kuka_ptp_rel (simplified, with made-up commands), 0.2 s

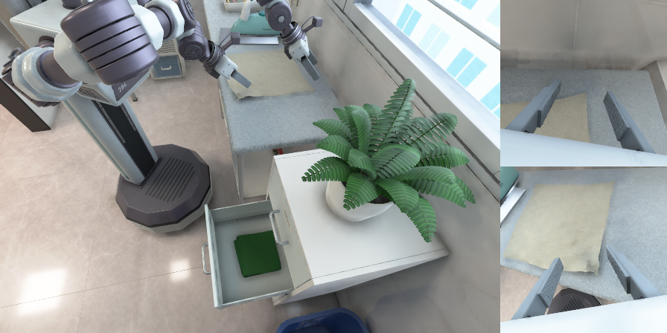R joints 118 9 -98 122 -51 -15 -30, 443 144 482, 37 55 -75, 83 -55 0, 77. L joints 124 35 -124 99 -63 -16 -13, 672 282 481, 64 18 -74, 28 -96 0, 76. Torso joints 539. Camera 694 -490 962, -17 53 -83, 94 34 2

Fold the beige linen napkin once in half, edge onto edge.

R: PTP_REL {A1 -1.89, A2 -0.80, A3 -1.02, A4 -0.04, A5 0.32, A6 -2.33, A7 -0.62}
L: PTP_REL {A1 -1.52, A2 0.30, A3 -0.24, A4 0.54, A5 0.84, A6 -1.69, A7 0.27}
